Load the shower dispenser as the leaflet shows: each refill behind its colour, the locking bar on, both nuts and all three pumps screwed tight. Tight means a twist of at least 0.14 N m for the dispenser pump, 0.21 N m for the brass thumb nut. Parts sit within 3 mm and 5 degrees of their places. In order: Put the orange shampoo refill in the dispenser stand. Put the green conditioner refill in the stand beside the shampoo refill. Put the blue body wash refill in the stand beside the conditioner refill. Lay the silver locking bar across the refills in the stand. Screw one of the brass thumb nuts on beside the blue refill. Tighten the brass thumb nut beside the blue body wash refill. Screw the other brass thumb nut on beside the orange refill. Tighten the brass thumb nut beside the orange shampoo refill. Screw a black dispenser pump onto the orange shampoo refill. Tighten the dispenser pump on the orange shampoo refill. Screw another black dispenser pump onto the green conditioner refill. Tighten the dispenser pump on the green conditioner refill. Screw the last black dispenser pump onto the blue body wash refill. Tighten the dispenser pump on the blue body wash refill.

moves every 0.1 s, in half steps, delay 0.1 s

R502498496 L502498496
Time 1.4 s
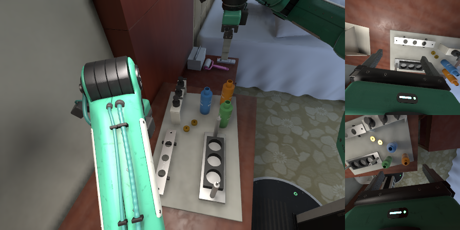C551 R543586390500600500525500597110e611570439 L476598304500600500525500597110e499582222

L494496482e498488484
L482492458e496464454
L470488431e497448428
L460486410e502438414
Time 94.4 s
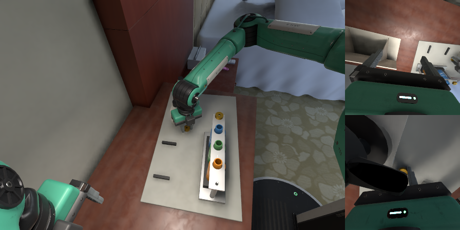C551 R507654357500600500593500537027e572583422 L455592258500600500525500597110e506560183

R504394492500494500500e498452504
R507394473500474500500e486446495
R514408451500452500500
R519434434499438498500
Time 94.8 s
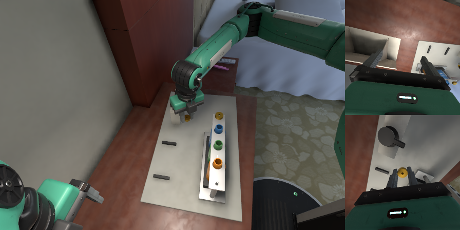C551 R508633352499600500587500549027e570572421 L455592258500600500525500597110e506560183

R521456426499430498500
R519470424500426500500
R519472424500426500500
R521472426500428500500
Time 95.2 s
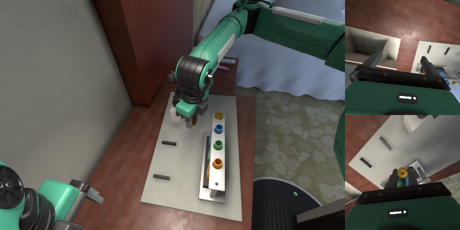C551 R512624336500600500549500587027e561569414 L455592258500600500525500597110e506560183

R521474426500428500500
R521474426499426498500
R519472424499426498500
R519472424500428500500e459482446
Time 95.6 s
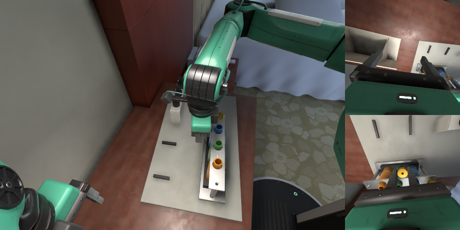C551 R516618320501600500494500600027e552567403 L455592258500600500525500597110e506560183

R522474425500428500500
R521474426498426501500
R521474426498426501500
R521478426500426500500
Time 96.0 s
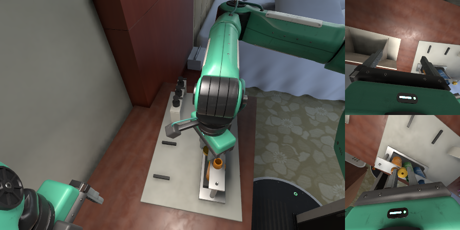C551 R520613303500600500442500581027e543563391 L455592258500600500525500597110e506560183

R520486429500430500500
R516508447497448500500
R511530467497468500500
R508536487500484500500
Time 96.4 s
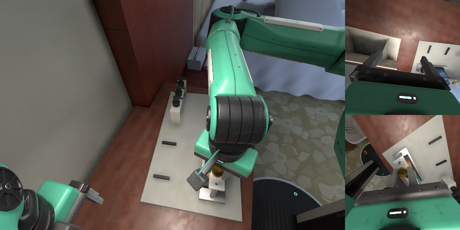C551 R524613289501600500412501547027e538565380 L455592258500600500525500597110e506560183

R503528498
R503518500
R503508500
hold
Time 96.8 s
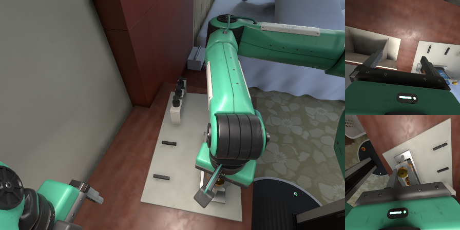C551 R524618288501600500410501543027e538568380 L455592258500600500525500597110e506560183

hold
R502498503
hold
hold
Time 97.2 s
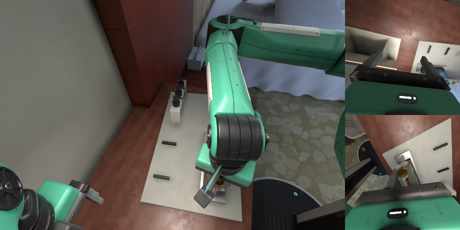C551 R524619288501600500410501543027e538568380 L455592258500600500525500597110e506560183

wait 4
R504498502
hold
hold
hold
R501500502
hold
R503502500
R503506500
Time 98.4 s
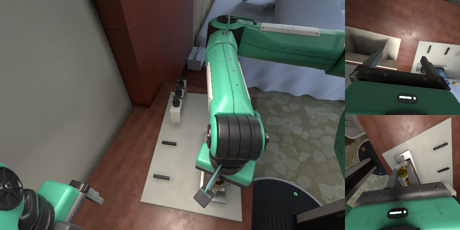C551 R524619289501600500410501543027e538568380 L455592258500600500525500597110e506560183

R504508502
R504508502
R503508500
R503508500
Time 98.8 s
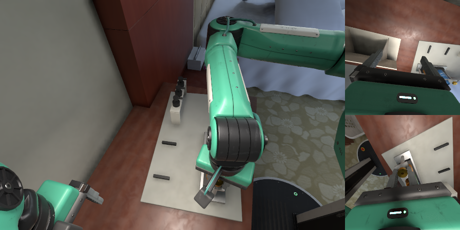C551 R524621289501600500410501543027e538569380 L455592258500600500525500597110e506560183

R501508502
R501506502
R503506500
R501508502
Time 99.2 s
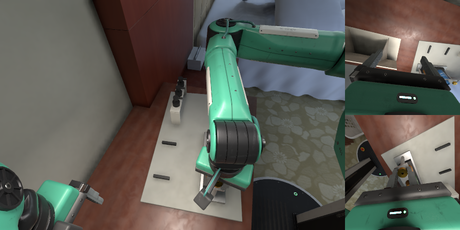C551 R524623288501600500410501543027e538570380 L455592258500600500525500597110e506560183

R501510502
R501498502
hold
hold
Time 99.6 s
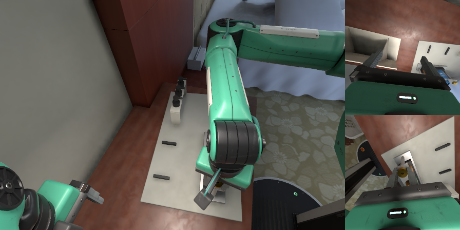C551 R524623288501600500410501543027e538570380 L455592258500600500525500597110e506560183

hold
hold
hold
R502498503500546503500
R502498503501590502500
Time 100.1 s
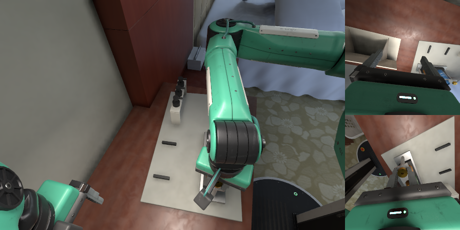C551 R524623288501600500412501547027e538570380 L455592258500600500525500597110e506560183

R502498503500606500500
R502498503500608500500
R502498503500606500500
R502498503500606500500
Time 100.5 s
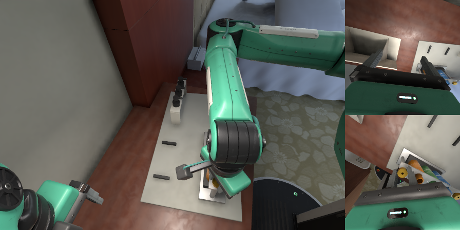C551 R524623289500600500473500596027e538570380 L455592258500600500525500597110e506560183

R502498503500606500500
R502498503500606500500
R505498504502606499500
R505498504502606499500
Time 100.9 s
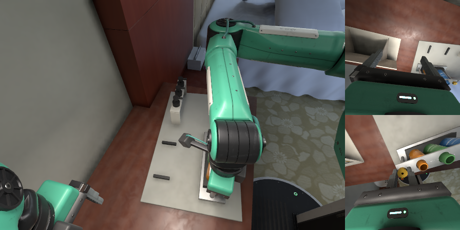C551 R524623289500600500551500586027e538570380 L455592258500600500525500597110e506560183

R504498502500606500500
R504498502500608500500
R504498502502608499500e501492502
R504498502502606499500
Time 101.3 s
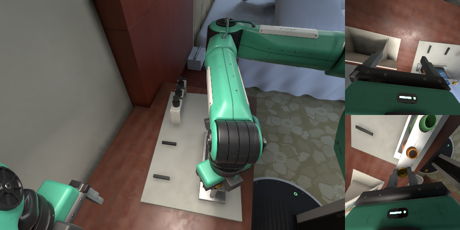C551 R524623289500600500598500521027e538569380 L455592258500600500525500597110e506560183

R506498501500606500500
R506498501500606500500
R506498501499606498500
R506498501500606500500
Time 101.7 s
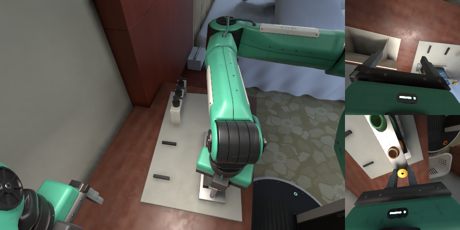C551 R524623289500600500582500443027e538569380 L454592258500600500525500597110e506560183

R503498500500606500500
R503498500499606498500
R503498500500608500500
R503498500500608500500
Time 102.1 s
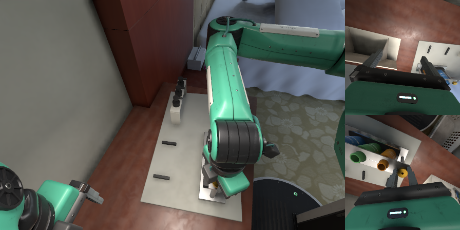C551 R524623289500600500515500401027e538569380 L455592258500600500525500597110e506560183

R503498500499606498500
R503498500499606498500e501492502
R503498500500606500500
R503498500500606500500
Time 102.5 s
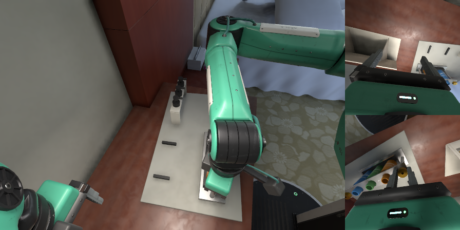C551 R524623289501600499438500421027e538567380 L455592258500600500525500597110e506560183

R501498502500606500500
R501498502500598500500
R501498502500562500500
hold
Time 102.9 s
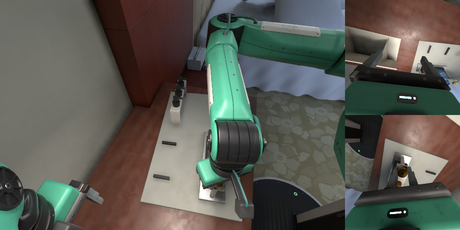C551 R524623288500600499401500484027e538567380 L455592258500600500525500597110e506560183

hold
R503498500500500500500
hold
R503498500500500500510
hold
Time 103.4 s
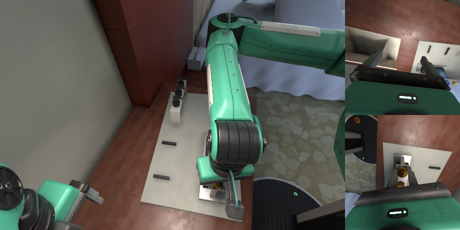C551 R524623288500600499401500488035e538567380 L455592258500600500525500597110e506560183

hold
hold
R502500503500494500500
R502500503500456500500
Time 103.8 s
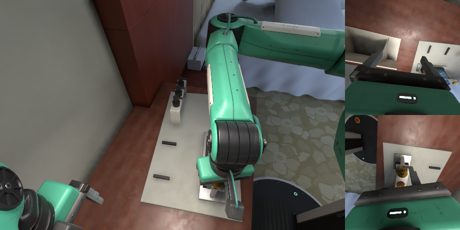C551 R524623288500600500401500486037e538567380 L455592258500600500525500597110e506560183

R503498500500414500500
R503498500500396500500
R503498500498392501500
R501498502498392501500
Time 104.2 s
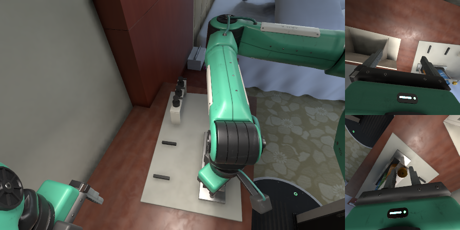C551 R524623288501600499436500423037e538568380 L455592258500600500525500597110e506560183

R502498503500392503500
R504498502500394503500
R503498500501394502500
R501498502500392500500
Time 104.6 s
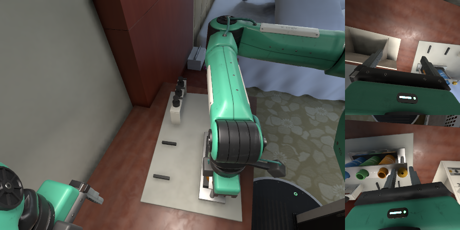C551 R524623289500600500512500401037e538569380 L455592258500600500525500597110e506560183

R501498502500392500500
R501500502498394501500
R503500500498394501500
R504498502501392502500
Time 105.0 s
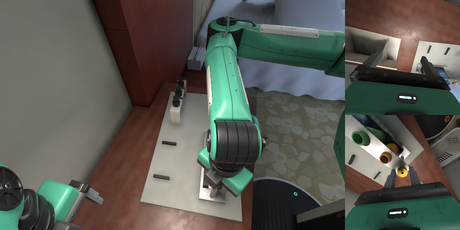C551 R524623289500600499581499441037e538570380 L455592258500600500525500597110e506560183

R504498502501392502500
R503498500498392501500
R501498502498394501500
R501498502500394500500
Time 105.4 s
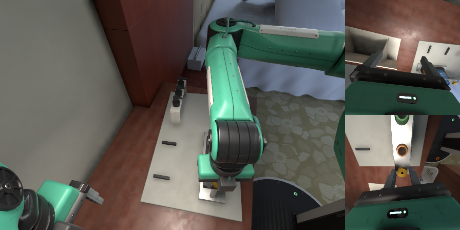C551 R524623289500600499598500520037e538570381 L455592258500600500525500597110e506560183

R503498500500392500500
R503498500500392500500e500496500
R502498503501394502500
R502498503500394503500
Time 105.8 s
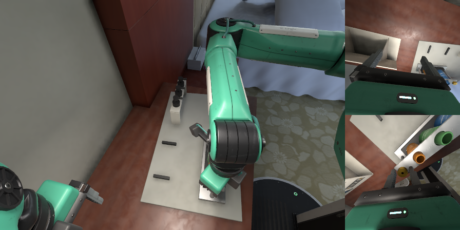C551 R524623289500600500552500585037e538569380 L455592258500600500525500597110e506560183

R503500500500392500500
R503498500500392500500
R503498500500394500500
R502498503500394500500
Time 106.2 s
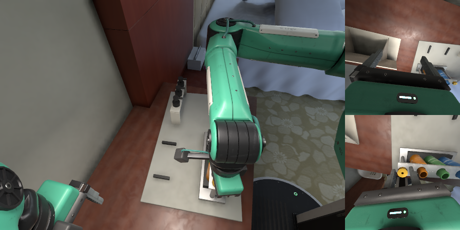C551 R524623289501600499473501596037e538570380 L455592258500600500525500597110e506560183

R501498502498392501500
R503498500498392501500
R503498500501400502500
R503498500501438502500
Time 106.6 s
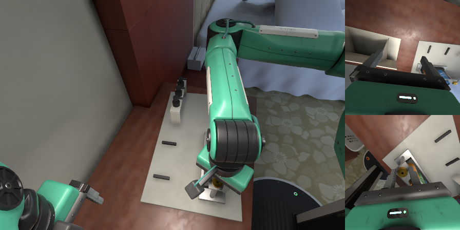C551 R524623289501600499412501547037e538571380 L455592258500600500525500597110e506560183

hold
hold
R502500503500500500463
hold
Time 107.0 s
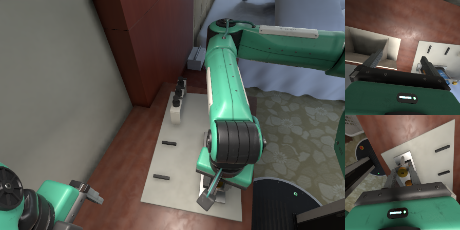C551 R524623289500600500408501539037e538571380 L455592258500600500525500597110e506560183

R503498500
hold
R503498500500508500500
R503498500500546500500
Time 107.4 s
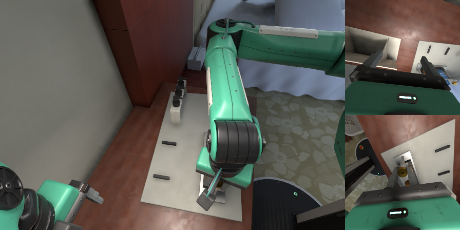C551 R524623289501600500409501541027e538571380 L455592258500600500525500597110e506560183

R503498500500586500500
R503498500500604500500
R503498500500608500500
R501498502500608500500
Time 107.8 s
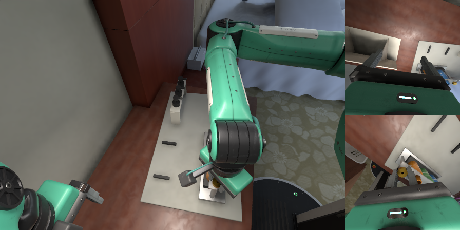C551 R524623289500600500460500592027e538571380 L455592258500600500525500597110e506560183

R501498502500606500500
R501498502499608498500e500494503
R501498502499608498500
R501498502500606500500
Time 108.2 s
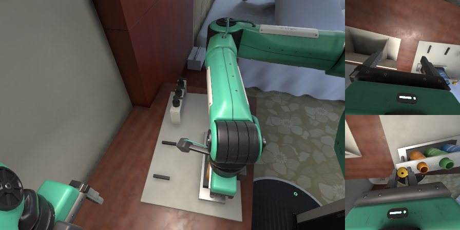C551 R524623289501600499540500592027e538570380 L455592258500600500525500597110e506560183

R501498502500606500500
R501496502500608500500
R501496502500608500500
R502496503500608500500
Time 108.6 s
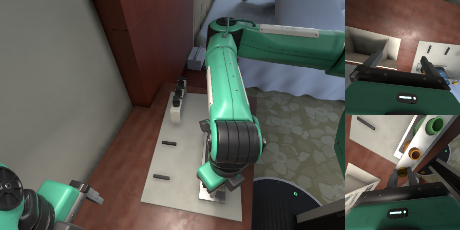C551 R524623289500600499594500533027e538570380 L455592258500600500525500597110e506560183

R502496503500608500500
R502496503499608498500
R504496502499606498500
R504496502499606498500
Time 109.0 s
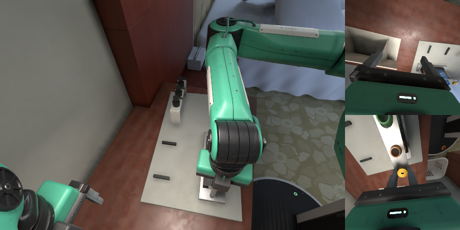C551 R524623289500600499589500454027e538570381 L455592258500600500525500597110e506560183

R504496502500608497500
R504496502500608497500
R504496502500608500500e500494500
R504496502500606500500
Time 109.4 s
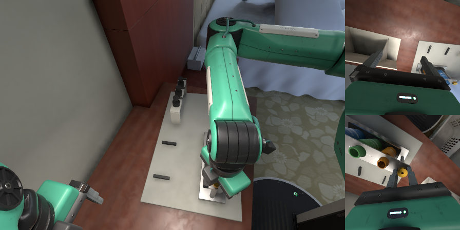C551 R524623289500600499526500403027e538569380 L454592258500600500525500597110e506560183

R504496502499606498500
R504496502499608498500
R504496502499608498500
R503496500499608498500e500494500 Le500502503
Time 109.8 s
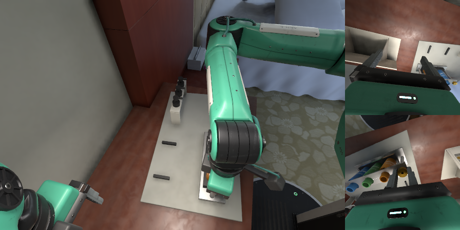C551 R524623289500600499447500415027e538569381 L454592258500600500525500597110e506560183

R503496500499608498500
R503496500500606500500
R503496500500598500500
R503496500499562498500
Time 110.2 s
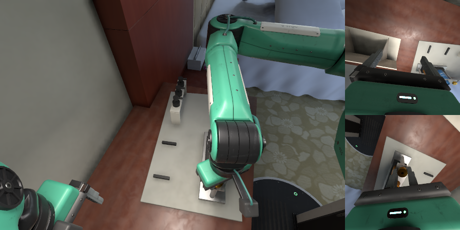C551 R524623289500600500402500479027e538568380 L455592258500600500525500597110e506560183

R503496500499522498500
hold
R503496500500500500500
hold
R503496500500500500510
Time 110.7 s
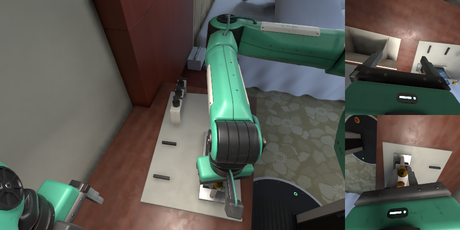C551 R524623289500600499401500488027e538568381 L455592258500600500525500597110e506560183

hold
hold
hold
R503498500500492500500
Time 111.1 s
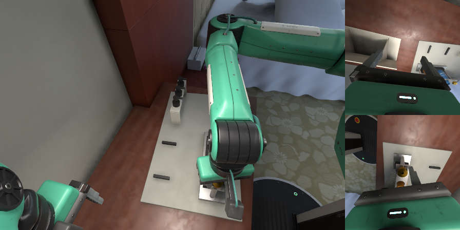C551 R524623289500600500401500488037e538567380 L455592258500600500525500597110e506560183

R503498500500454500500
R502498503500414500500
R502500503500396500500
R503500500500394500500
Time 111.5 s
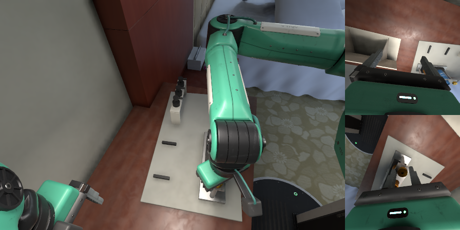C551 R524623289501600500421500438037e538568380 L455592258500600500525500597110e506560183

R503498500500392500500
R503498500500392503500
R503498500500394503500
R502498503500394500500
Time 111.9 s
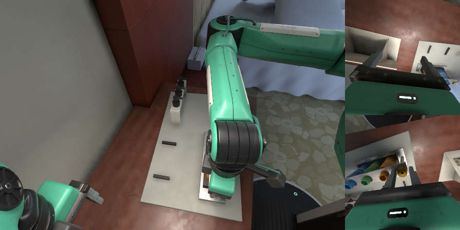C551 R524623289500600500492500400037e538569380 L455592258500600500525500597110e506560183

R501498502500392500500
R501500502500392500500
R503500500500392500500
R504498502498394501500
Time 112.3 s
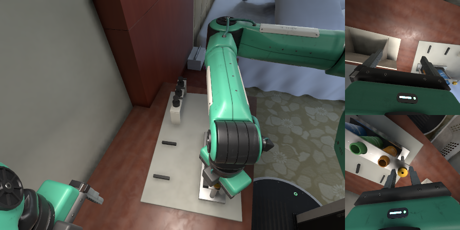C551 R524623289501600500568500426037e538569380 L455592258500600500525500597110e506560183

R504498502498394501500
R503498500501392502500
R501498502501392502500
R501498502500394500500
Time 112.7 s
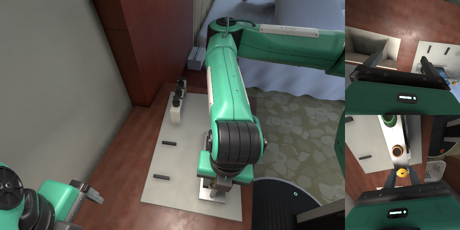C551 R524623289500600500600500500037e538570380 L455592258500600500525500597110e506560183

R503498500500394500500
R503498500500392500500
R503498500500392500500
R503498500500394500500
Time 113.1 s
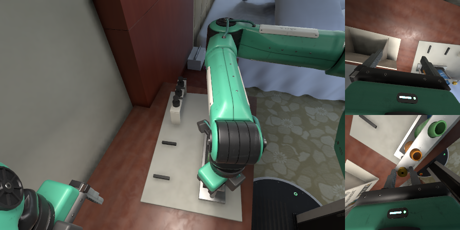C551 R524623289500600500568500573037e538570380 L455592258500600500525500597110e506560183

R504498502498394501500
R502498503498392501500
R501498502500392500500
R503498500501394502500
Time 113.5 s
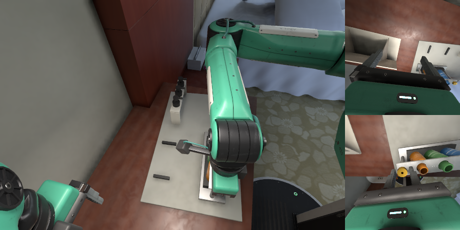C551 R524623289500600499493501600037e538571381 L455592258500600500525500597110e506560183

R503498500501394502500
R501498502500392500500
R501498502500392500500
R504500502500400500500
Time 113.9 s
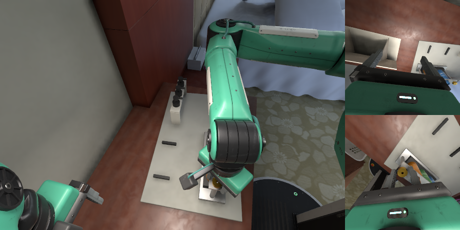C551 R524623289501600499422501563037e538571380 L455592258500600500525500597110e506560183

R503500500500438500500
R503498500
hold
R503498500500500503463
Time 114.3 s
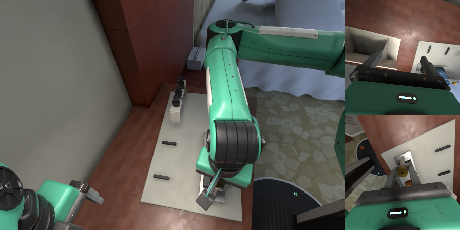C551 R524623289501600499408501539037e538571380 L455592258500600500525500597110e506560183

hold
R502498503500500500500
hold
R504498502500508500500
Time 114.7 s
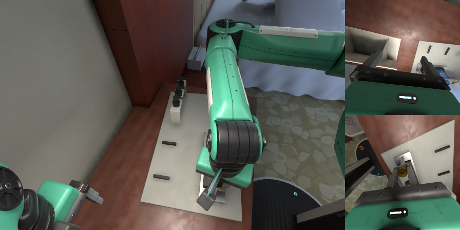C551 R524623289500600499408500539027e538571380 L455592258500600500525500597110e506560183

R504498502500546500500
R504498502499586498500e500494500
R504498502499604498500
R504498502499608498500
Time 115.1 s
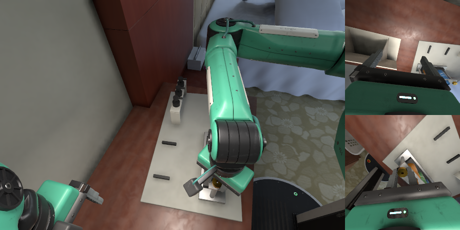C551 R524623289500600499441500581027e538570381 L455592258500600500525500597110e506560183

R504498502499608498500
R504498502499608498500
R503498500499608498500
R503498500499608498500
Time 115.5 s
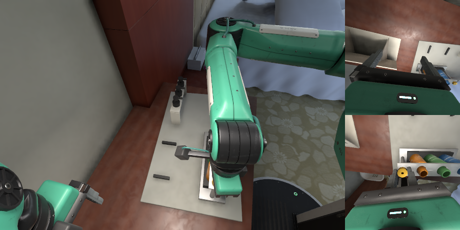C551 R524623289500600500520500598027e538570380 L455592258500600500525500597110e506560183

R503498500499608498500
R503498500497606500500
R503498500498606501500
R503498500500608500500
